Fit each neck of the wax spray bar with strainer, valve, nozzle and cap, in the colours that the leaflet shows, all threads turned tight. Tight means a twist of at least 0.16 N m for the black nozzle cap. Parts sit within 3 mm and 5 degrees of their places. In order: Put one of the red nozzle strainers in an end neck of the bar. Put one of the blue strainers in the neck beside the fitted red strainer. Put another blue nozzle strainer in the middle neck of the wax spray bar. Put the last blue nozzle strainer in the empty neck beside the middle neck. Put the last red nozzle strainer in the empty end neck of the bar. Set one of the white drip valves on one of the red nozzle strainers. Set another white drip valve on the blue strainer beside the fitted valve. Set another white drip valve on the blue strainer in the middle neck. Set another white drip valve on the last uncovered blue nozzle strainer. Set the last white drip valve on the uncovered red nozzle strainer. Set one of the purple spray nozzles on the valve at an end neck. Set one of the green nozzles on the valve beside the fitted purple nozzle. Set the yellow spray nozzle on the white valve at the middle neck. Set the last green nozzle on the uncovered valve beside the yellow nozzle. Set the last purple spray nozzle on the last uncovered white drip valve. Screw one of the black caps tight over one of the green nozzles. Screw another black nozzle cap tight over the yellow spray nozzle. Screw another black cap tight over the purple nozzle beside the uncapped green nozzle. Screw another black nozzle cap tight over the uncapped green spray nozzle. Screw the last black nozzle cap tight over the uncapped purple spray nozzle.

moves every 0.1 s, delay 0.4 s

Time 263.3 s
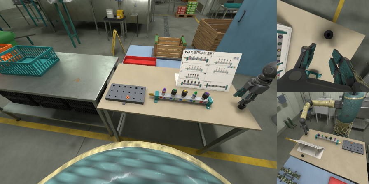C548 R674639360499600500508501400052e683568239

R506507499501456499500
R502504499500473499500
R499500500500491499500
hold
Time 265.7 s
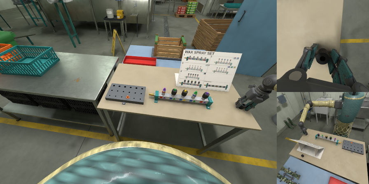C548 R685657358500600500590500456031e683571240

R497491500
R485482502500498500500
R472474504500497500500
R462471506500496500500
R456472506499496500500e499495507
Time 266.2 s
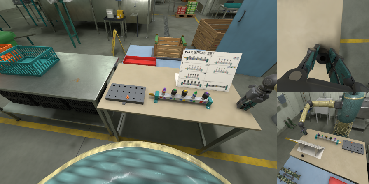C548 R685656358500600500590500456031e683570240

R453473507499496500500e499496508
R452474507500496500500
R452476507500496500500
R452477507500497500500
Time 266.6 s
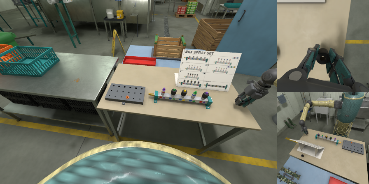C548 R671646360500600501592500460031e681568241

R452479508499497501500
R454481507499496501500
R455482506500496501500
R456483506500496501500
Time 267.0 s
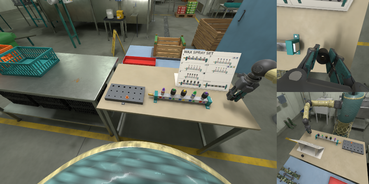C548 R650635363501600501594500466031e680564247

R455485507500496501500e493490524
R451486508500497500500e491490528
R448488508500497500500e489487530
R449493507500496500500e489488529
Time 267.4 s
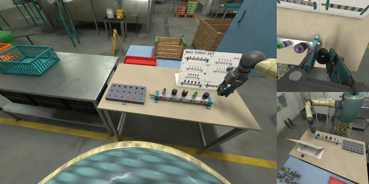C548 R631626366500600500596500471031e680559256

R457505506500496500500e489494528
R466517505500496501500
R481521503500496501500
R494516501500497501500
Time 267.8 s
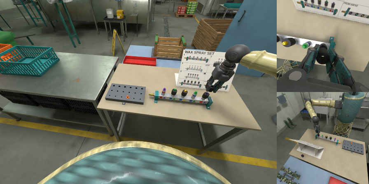C548 R609621369500600500597500476031e675553269

R500511499500497500500
R501508500500497500500
R500505500500498500500
R499501500
